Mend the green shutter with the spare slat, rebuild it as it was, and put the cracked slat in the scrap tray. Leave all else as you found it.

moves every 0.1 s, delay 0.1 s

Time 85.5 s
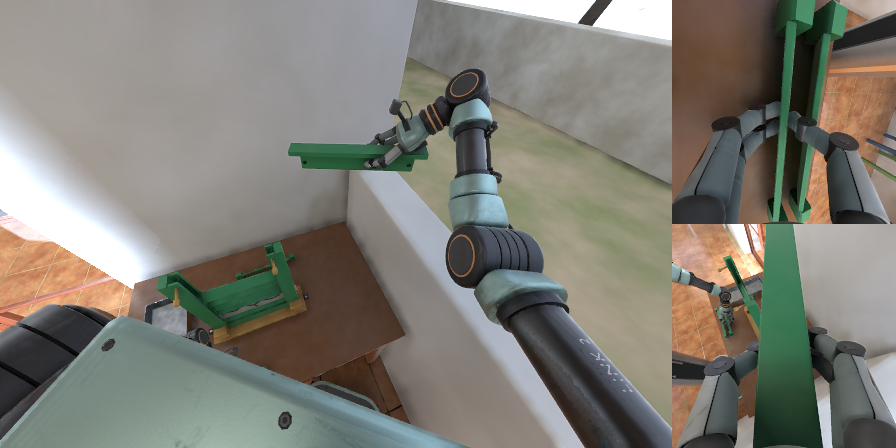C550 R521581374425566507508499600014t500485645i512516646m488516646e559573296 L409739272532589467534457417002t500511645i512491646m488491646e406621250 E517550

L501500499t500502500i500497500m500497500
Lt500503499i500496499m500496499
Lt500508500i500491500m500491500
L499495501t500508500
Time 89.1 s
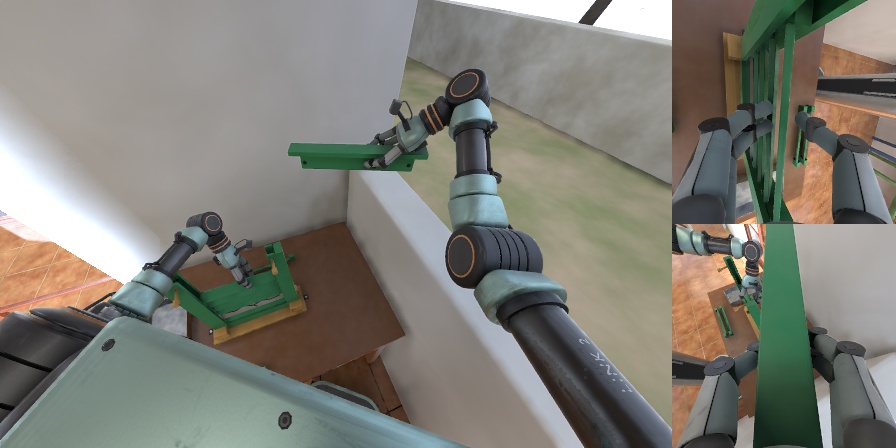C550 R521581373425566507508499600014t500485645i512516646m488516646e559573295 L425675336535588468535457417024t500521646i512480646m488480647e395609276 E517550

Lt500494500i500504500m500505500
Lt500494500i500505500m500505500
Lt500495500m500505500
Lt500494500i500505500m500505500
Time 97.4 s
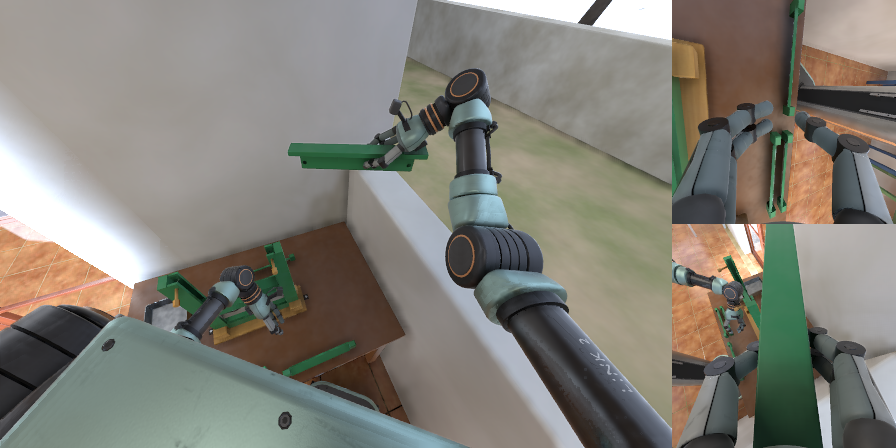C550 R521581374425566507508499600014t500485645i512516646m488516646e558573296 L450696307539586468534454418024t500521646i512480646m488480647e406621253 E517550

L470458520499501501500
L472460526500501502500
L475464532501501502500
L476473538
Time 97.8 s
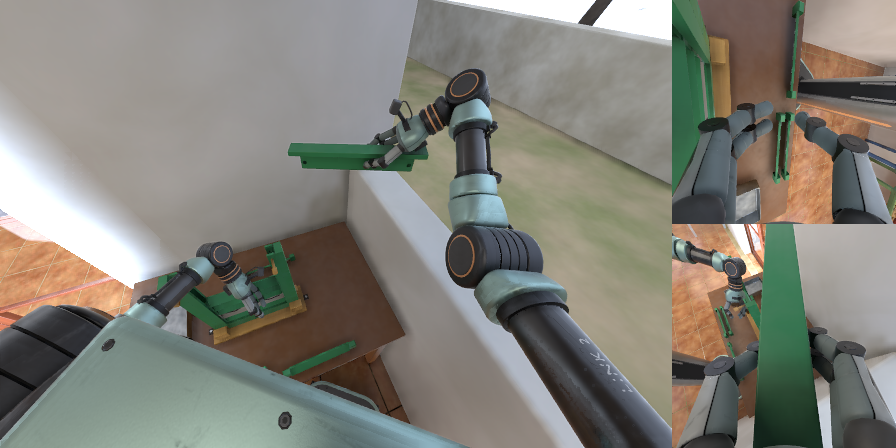C550 R521581373425566507508499600014t500485645i512516646m488516646e559573296 L437679316537587466534454418024t500521646i512480646m488480647e391610262 E517550

L477482542501500501500
L479499543502500502500
L481514538
L491525518
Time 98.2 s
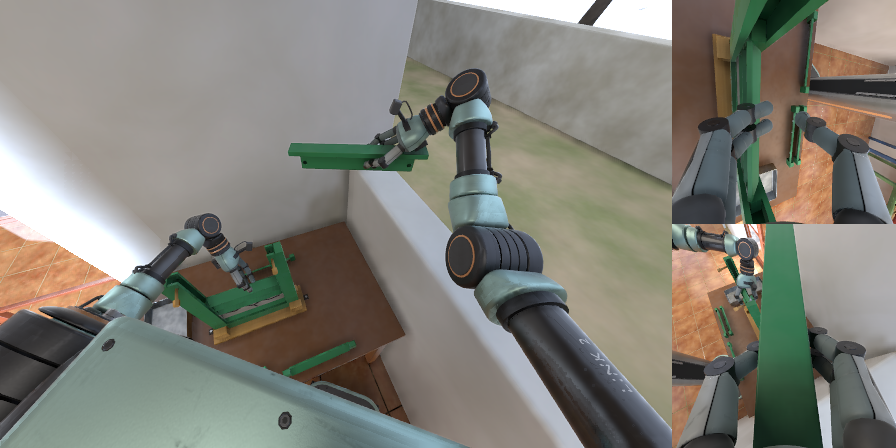C550 R521581373425566507508499600014t500485645i512516646m488516646e559573295 L427672334535588468534456417024t500521646i512480646m488480647e392608275 E517550

L500528498
L504524489
L503515489
L502507493
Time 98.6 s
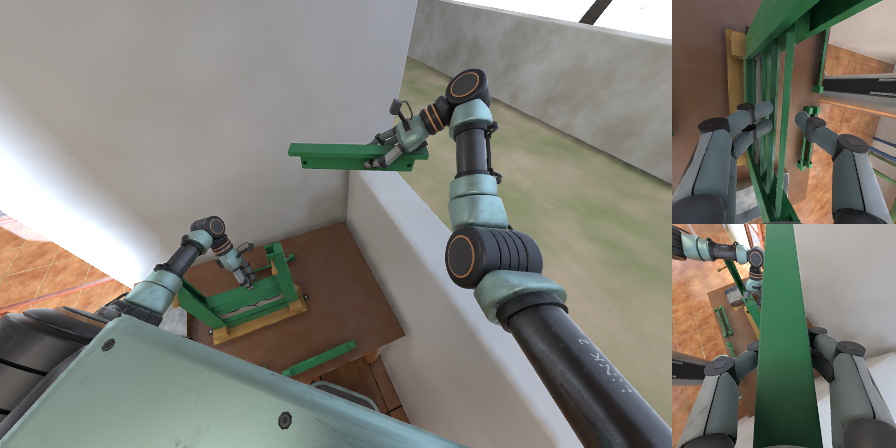C550 R521581373425566507508499600014t500485645i512516646m488516646e558573295 L425682337535588468534456417024t500521646i512480646m488480647e399612278 E517550

hold
hold
hold
Lt500495500i500504501m500505500
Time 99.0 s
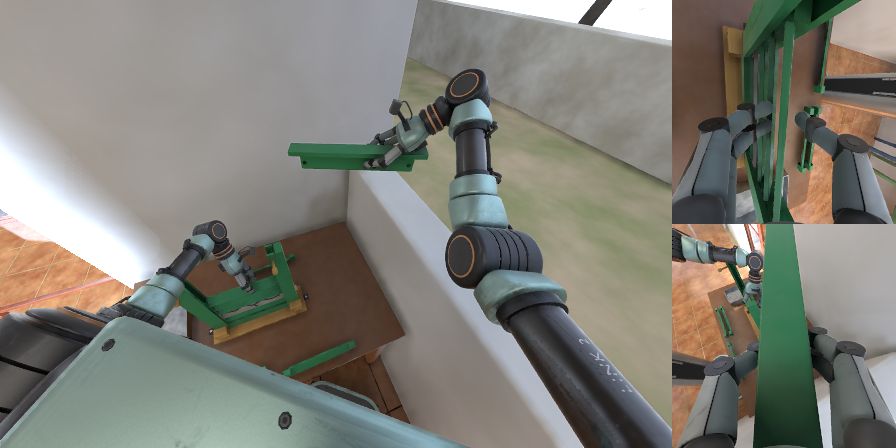C550 R521581373425566507508499600014t500485645i512516646m488516646e559573295 L425685336535588468534457417024t500521646i512480646m488480647e400613278 E517550

Lt500494500i500504501m500506500
Lt500494500i500505500m500506500
Lt500494500i500506500m500506500
Lt500494500i500506500m500506500
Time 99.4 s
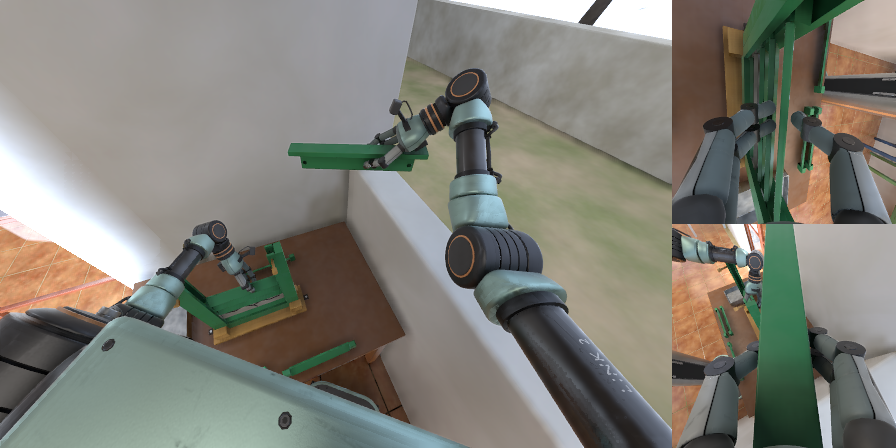C550 R521581373425566507508499600014t500485645i512516646m488516646e558573295 L425685336535588468534457417014t500516646i512483647m488484647e400613277 E517550

L501499499t500494500i500506500m500506500
Lt500494499i500506499m500506499
Lt500500499i500504499m500501499
Lt500491496i500507497m500508497
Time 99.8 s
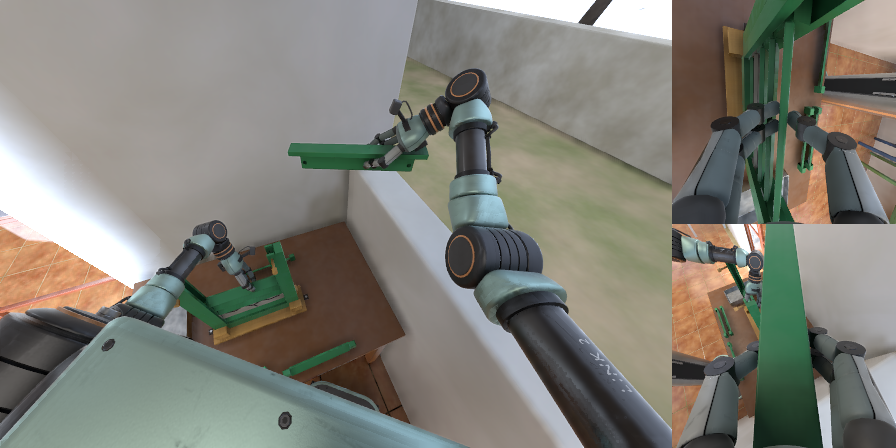C550 R521581373425566507508499600014t500485645i512516646m488516646e559573295 L425685336535588468534457417005t500511646i512489647m488489648e400613277 E517550

Lt500482491i500513494m500514494
L501497498t500476487i500517491m500518491
L501489498i500517492
L500479498t500478488m500518491
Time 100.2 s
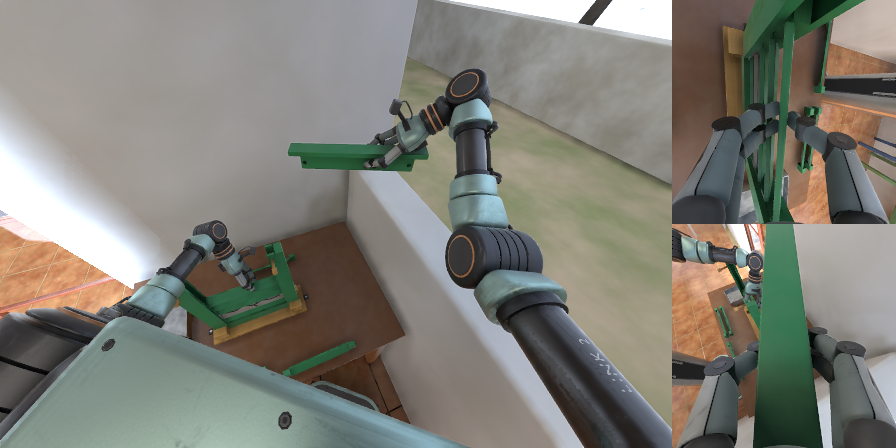C550 R521581373425566507508499600014t500485645i512516646m488516646e559573295 L425685336535588468534457417002t500510645i512490647m488490647e400613277 E517550

L500465499
L500453499
L500445499
L500443499
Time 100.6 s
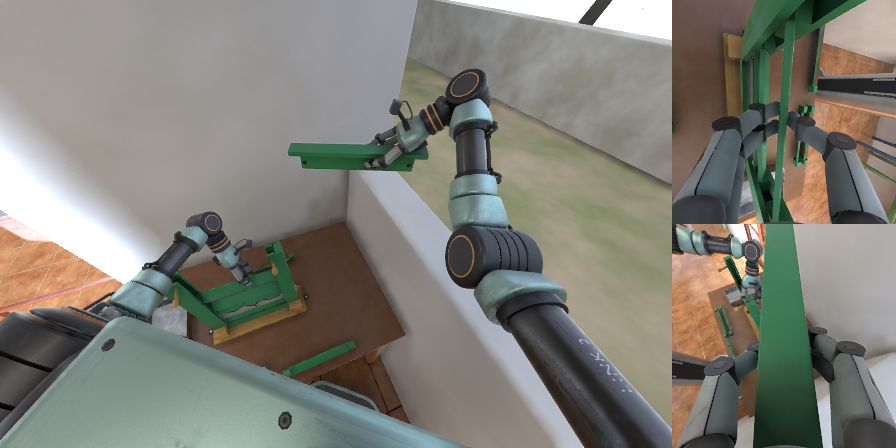C550 R521581373425566507508499600014t500485645i512516646m488516646e559573295 L425672336535588469534457417002t500510645i512490646m488490647e393608276 E517550

L500440499
L500441499
L500442499
L500445499
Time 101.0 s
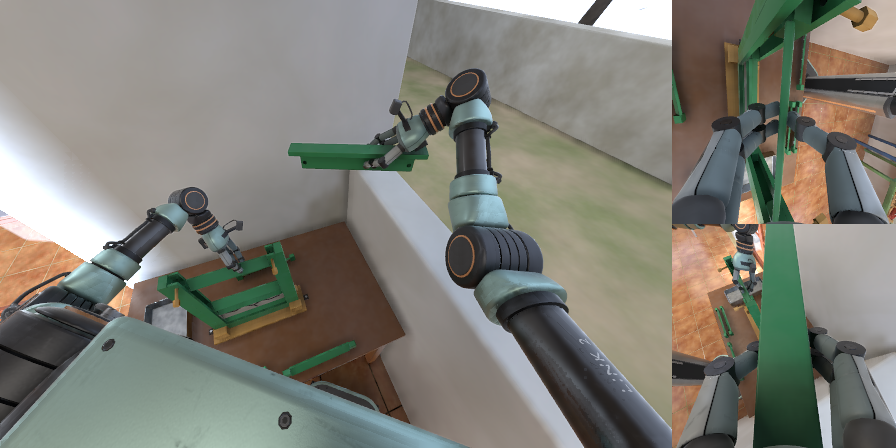C550 R521581373425566507508499600014t500485645i512516646m488516646e559573295 L425648337534588469534457417002t500510645i512490646m488490647e381593278 E517550

L500457498
L500470498
L500484498
hold
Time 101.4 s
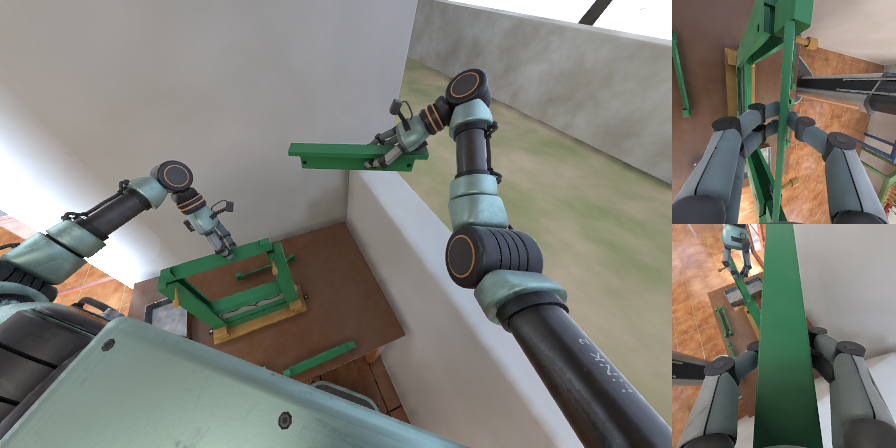C550 R521581373425566507508499600014t500485645i512516646m488516646e559573295 L425631337534588468534457417002t500509645i512490646m488490647e374577281 E517550

hold
hold
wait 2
L500498497
L500498496
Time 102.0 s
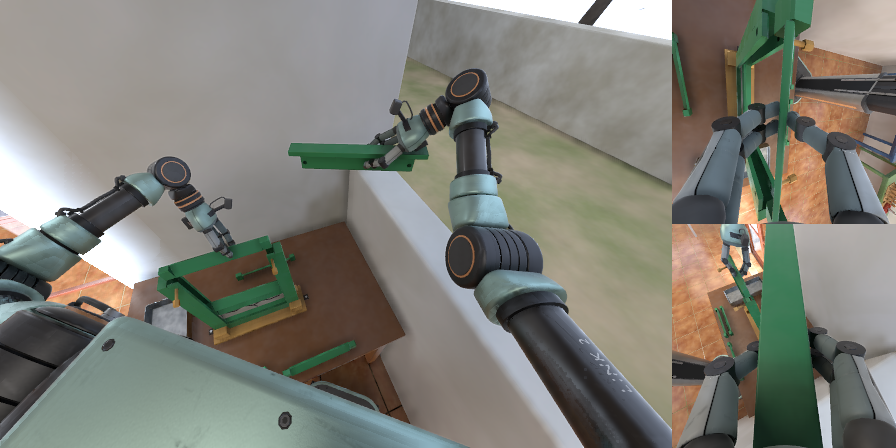C550 R521581373425566507508499600014t500485645i512516646m488516646e559573295 L425629337535588468534457417002t500509645i512490646m488490647e374576281 E517550

hold
hold
hold
L508496490499500500500
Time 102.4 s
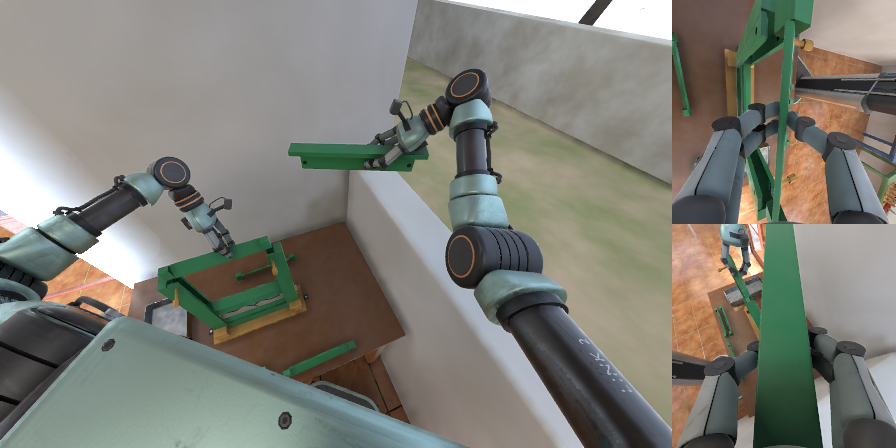C550 R521581373425566507508499600014t500485645i512516646m488516646e559573295 L425629336535588468534457417002t500509645i512490646m488490647e373575281 E517550

L517494482498500500500
L528494472497501500500
L535496465496501500500
L538503459496500499500
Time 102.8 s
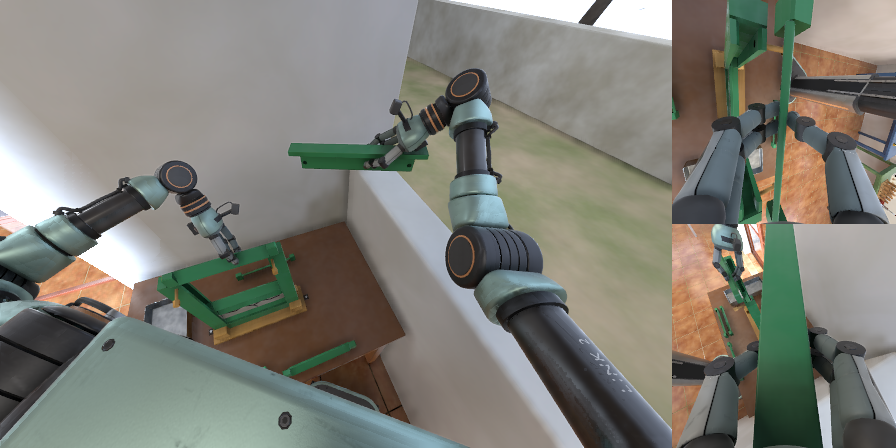C550 R521581373425566507508499600014t500485645i512516646m488516646e559573295 L434628329534587465534454418002t500509645i512490646m488490647e373573280 E517550

L535512459497499499500
L529525461498499498500
L524536465
L519544469500499497500
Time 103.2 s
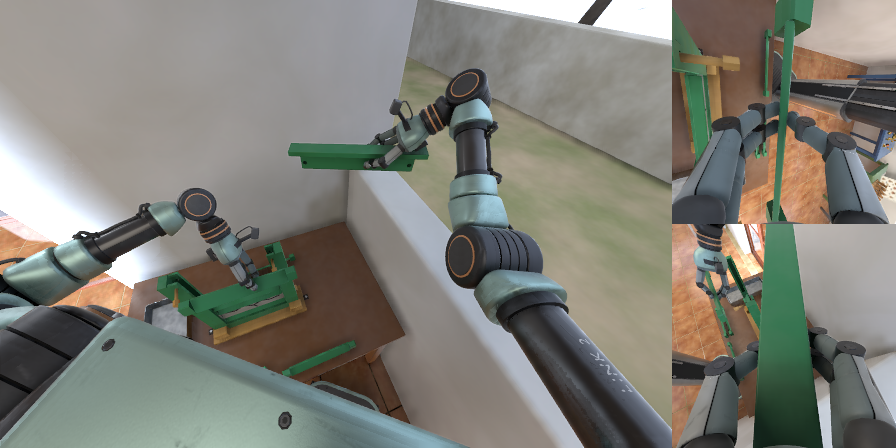C550 R521581373425566507508499600014t500485645i512516646m488516646e558573295 L447636313536585462533450420002t500509645i512490646m488490647e373580276 E517550

L516548473501498497500
L513549478502498498500
L513550480503498498500
L512551482503498498500
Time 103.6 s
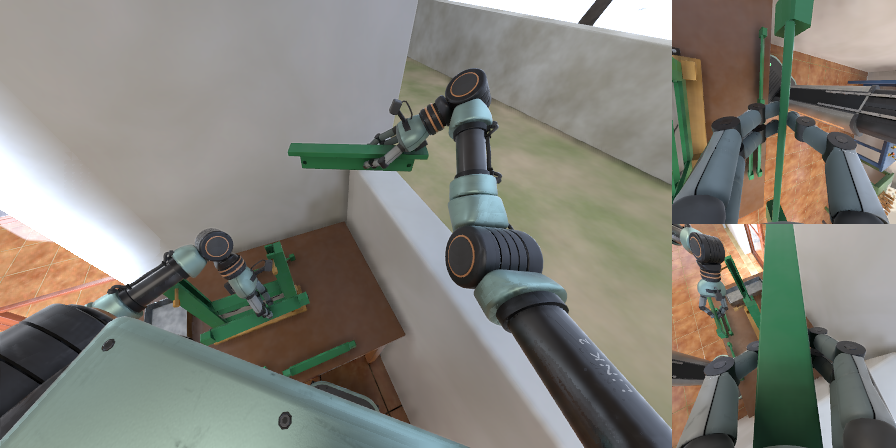C550 R521581373425566507508499600014t500485645i512516646m488516646e559573296 L454656303540584464533450420002t500509645i512490646m488490647e382600261 E517550

L513552484503498499500
L514551487502499499500
L516553488502499499500
L517553490503499500500
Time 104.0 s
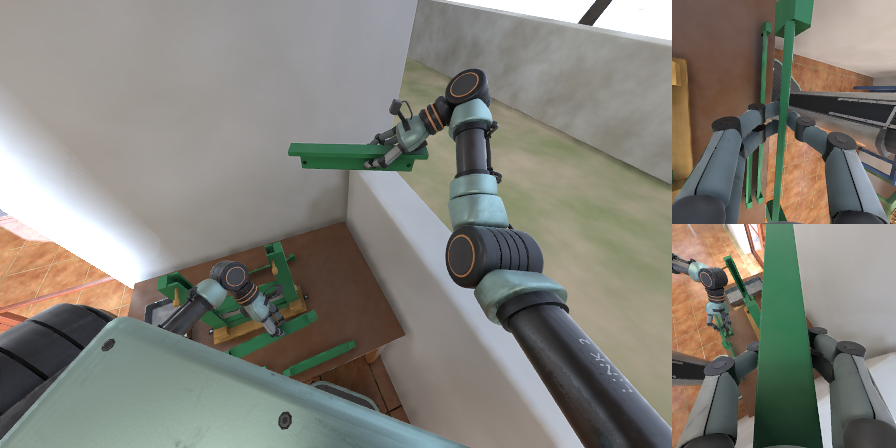C550 R521581374425566507508499600014t500485645i512516646m488516646e559573296 L459679298544584468534451419002t500509645i512490646m488490647e398615246 E517550

L519551492503499501500
L522551495
L525550498502500502500
L529548503501501503500
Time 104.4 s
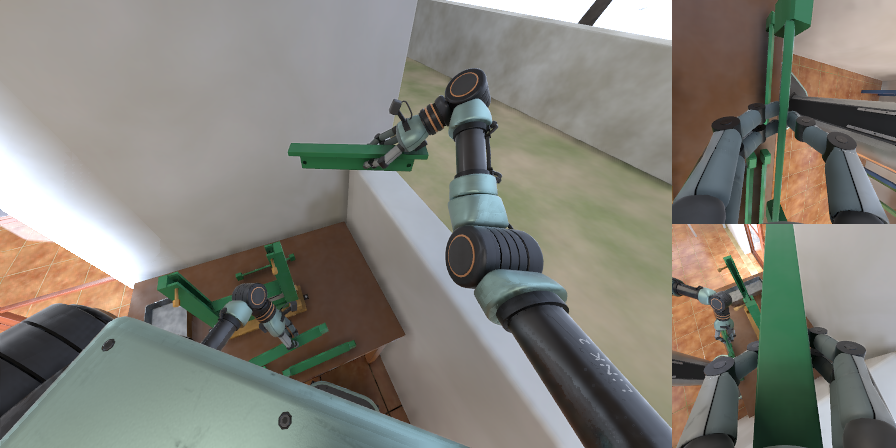C550 R521581374425566507508499600014t500485645i512516646m488516646e558573296 L467701295544585470535453419002t500509645i512490646m488490647e417625240 E517550

L533545508501502504500
L536541512500503505500
L536538514500503506500
L530538512500502505500
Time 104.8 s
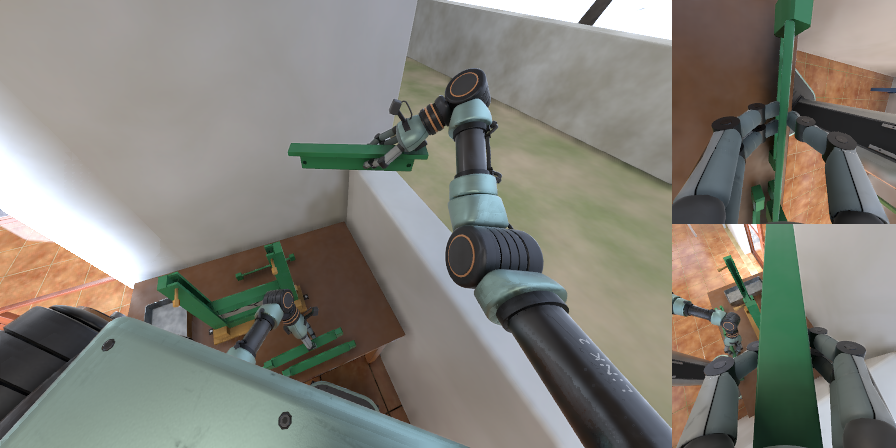C550 R521581374425566507508499600014t500485645i512516646m488516646e558573296 L481720299538587469535455417002t500509645i512490646m488490647e437630248 E517550

Rt500521490i500483493 L520536508500501503500
L509532503500501502500
L502525500
L499518498
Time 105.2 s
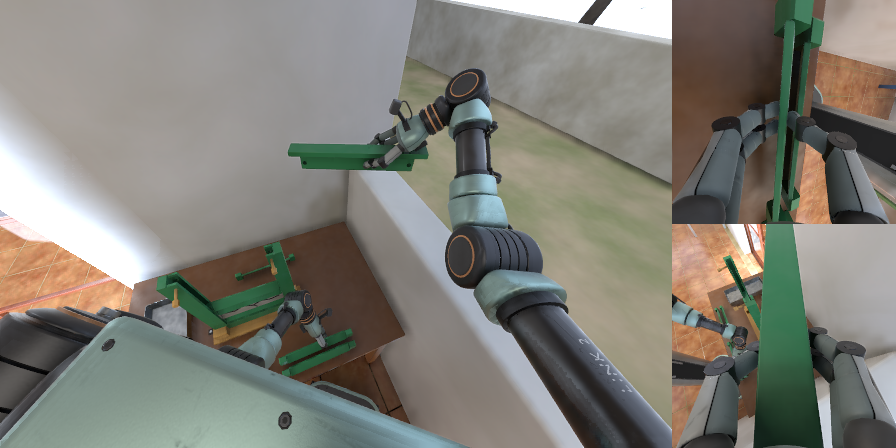C550 R521581373425566507508499600014t500485645i512516646m488516646e558573295 L488735302533588467534456417002t500509645i512490646m488490647e449630263 E517550

L500511498
L499505499
L500501499
hold
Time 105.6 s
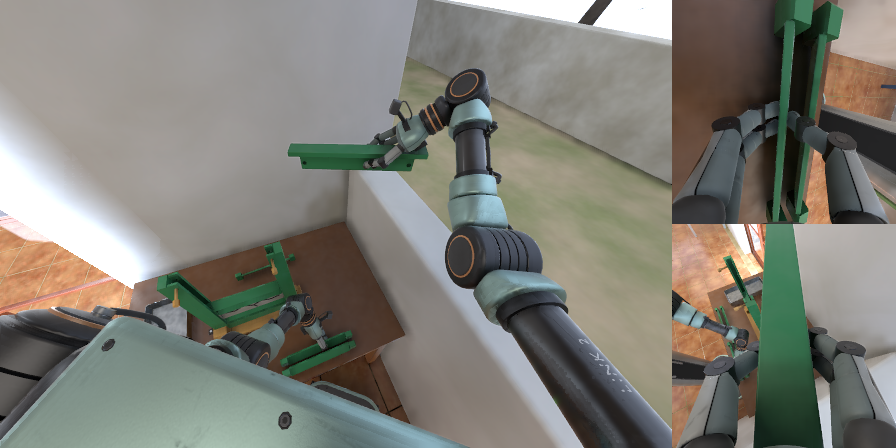C550 R521581373425566507508499600014t500485645i512516646m488516646e558573295 L488739302534588468535457417002t500509645i512490646m488490647e451629269 E517550

hold
hold
hold
L500498500
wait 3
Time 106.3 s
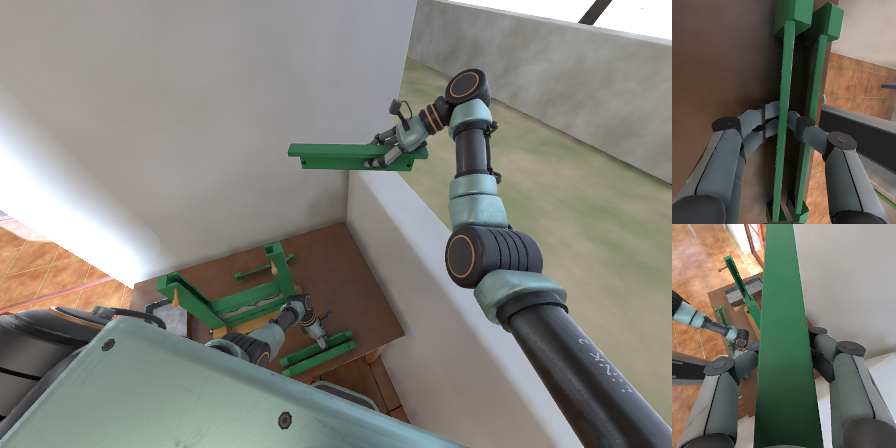C550 R521581373425566507508499600014t500485645i512516646m488516646e558573295 L488739302533589468535457417002t500509645i512490646m488490647e451629270 E517550

L499500499t500484492i500513495m500514494
Lt500494497i500504498m500505498
L500500499t500501500i500499500m500499500
Lt500502500i500498500m500498500
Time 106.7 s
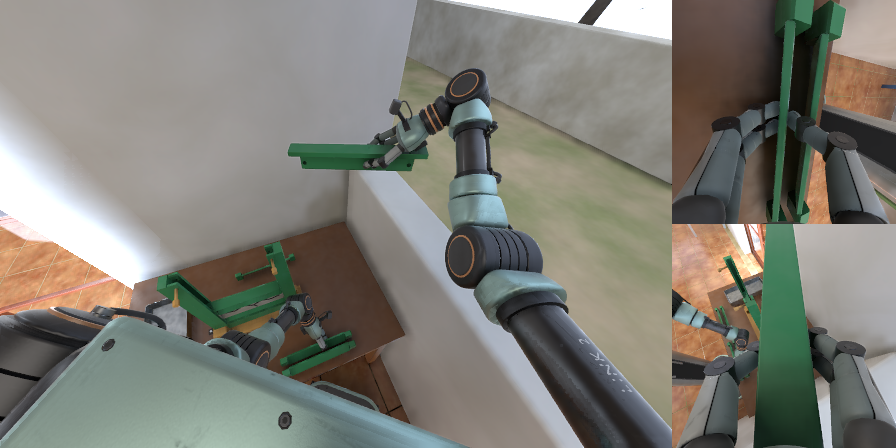C550 R521581373425566507508499600014t500485645i512516646m488516646e558573295 L488740302533589468535457417003t500510645i512490647m488490647e451629270 E517550

Lt500503500i500497500m500497500
L500497500t500504500i500496500m500496500
L498490503t500509500i500492500m500492500
L495482507
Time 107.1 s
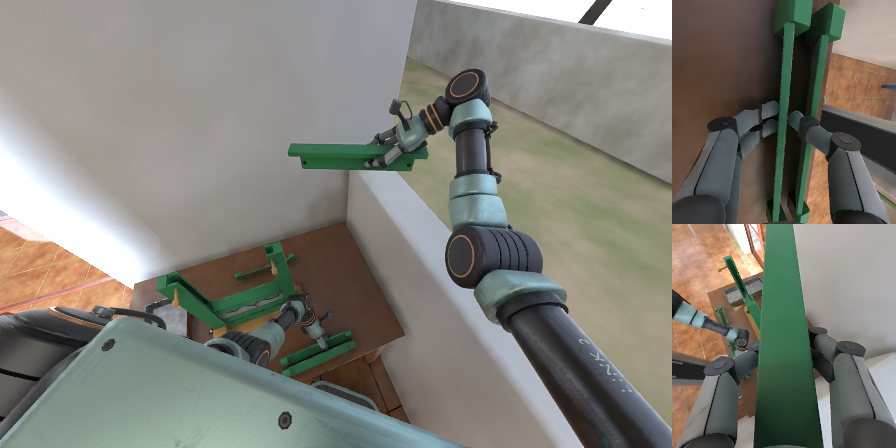C550 R521581373425566507508499600014t500485645i512516646m488516646e558573295 L488739303533589468535457417011t500514646i512486647m488486647e451629270 E517550

L487474508501500500500
L478469507501499499500
L467466501502499498500
L458466496502499497500
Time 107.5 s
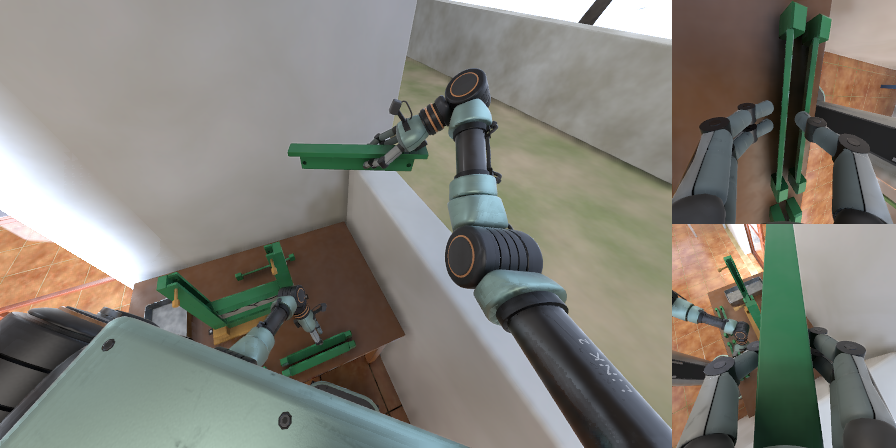C550 R521581373425566507508499600014t500485645i512516646m488516646e558573295 L481728306534589469535457417024t500521646i512480647m488480647e445630262 E517550

L455465495502499497500
L455464500
L458464504501500498500
L459463508
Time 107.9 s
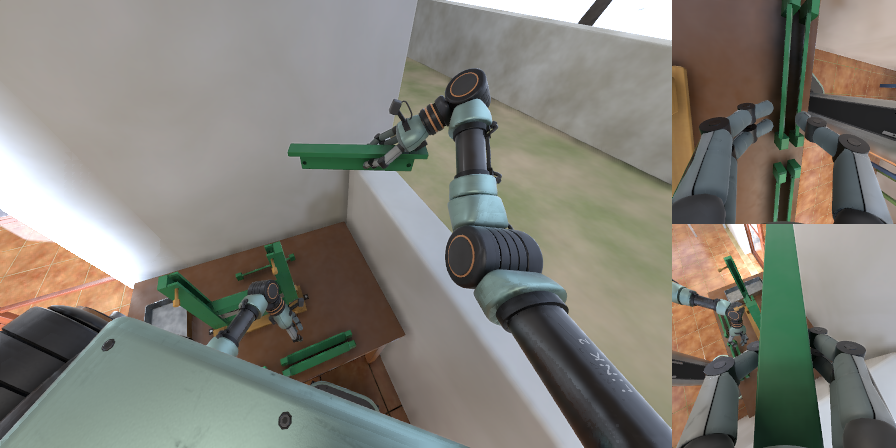C550 R521581373425566507508499600014t500485645i512516646m488516646e558573296 L464714306537589472535459416024t500521646i512480647m488480647e428629252 E517550

L460461511
L462460513499501500500
L464461516
L464461519499501500500
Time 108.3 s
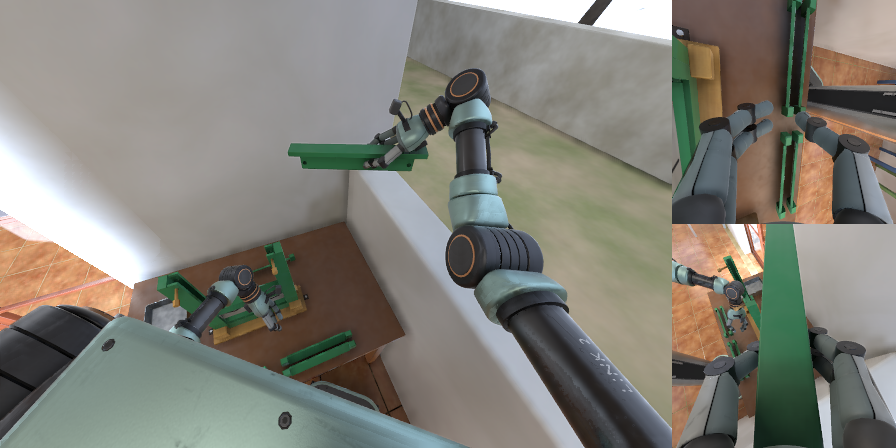C550 R521581374425566507508499600014t500485645i512516646m488516646e558573296 L447698311537588472534459415024t500521646i512480647m488480647e408622253 E517550

L467464524499501500500
L468466531499501501500
L471473538
L474482541499500502500
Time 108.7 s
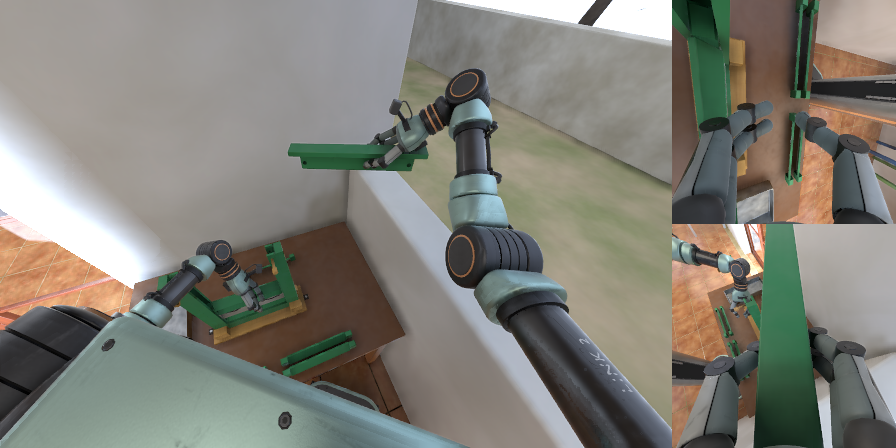C550 R521581374425566507508499600014t500485645i512516646m488516646e559573296 L433684323536588470533458416024t500521646i512480647m488480647e395613263 E517550

L477499542499500502500
L481514537498500502500
L491525517
L501528497500500501500
